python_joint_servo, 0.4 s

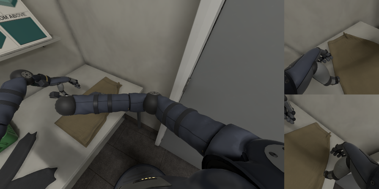R joints 65 -14 -79 79 19 -115 113, 510 140 498, 15 6 -99, 80 -59 9, 63, tips 15 8 124, 21 86 125, 4 85 125, -13 86 122, -27 88 109. L joints 58 42 -42 64 87 -68 -32, 663 296 498, -3 -16 -99, -76 65 -9, 63, tips 15 -8 124, 21 -86 125, 4 -86 125, -12 -86 121, -27 -88 109. Torso joints 678. Base. Head -14 49. Camera 126 -20 969, 64 -16 -75, -25 -97 0
right.servo_j([1.131, -0.243, -1.378, 1.377, 0.337, -2.001, 1.965])
right.gripper.move(0.063)
right.move_thumb(0.015, 0.008, 0.124)
right.move_index(0.021, 0.086, 0.125)
right.move_middle(0.004, 0.085, 0.125)
right.move_ring(-0.013, 0.086, 0.122)
right.move_little(-0.027, 0.088, 0.109)
left.servo_j([1.010, 0.735, -0.741, 1.111, 1.514, -1.184, -0.567])
left.gripper.move(0.063)
left.move_thumb(0.015, -0.008, 0.124)
left.move_index(0.021, -0.086, 0.125)
left.move_middle(0.004, -0.086, 0.125)
left.move_ring(-0.012, -0.086, 0.121)
left.move_little(-0.027, -0.088, 0.109)
torso.move(0.678)
base.move(0.000, 0.000, 0.000)
head.move(-0.250, 0.851)

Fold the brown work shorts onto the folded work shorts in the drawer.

right.servo_j([1.157, -0.246, -1.479, 1.267, 0.440, -1.895, 2.076])
right.move_middle(0.004, 0.086, 0.125)
left.servo_j([1.003, 0.670, -0.760, 0.994, 1.508, -1.166, -0.662])
left.move_index(0.021, -0.085, 0.125)
left.move_ring(-0.012, -0.085, 0.121)
